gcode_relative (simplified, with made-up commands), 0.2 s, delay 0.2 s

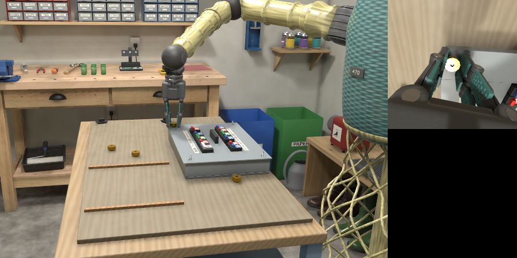R 662 -381 89, 0 0 -100, -94 34 0, 24. Base. Camera 1054 1020 528, -30 -90 -31, -95 31 2

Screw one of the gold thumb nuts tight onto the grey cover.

G91 G1 X0.0 Y0.0 Z0.0 A0.0 B0.0 C2.7 S35.0
